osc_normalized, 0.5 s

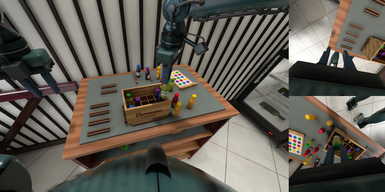R 449 -45 225, 0 0 -100, -91 42 0, 18. L 336 335 233, 0 0 -100, 42 -91 0, 40. Base. Head 5 45. Camera 110 7 466, 70 6 -71, 9 -100 0

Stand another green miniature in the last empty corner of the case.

[-0.001, 0.006, -0.349, 0.002, -0.015, -0.023, 1.00, 0.000, 0.000, 0.000, 0.000, 0.000, 0.000, 0.28, 0.000, 0.000, 0.000, 0.000, 0.000]
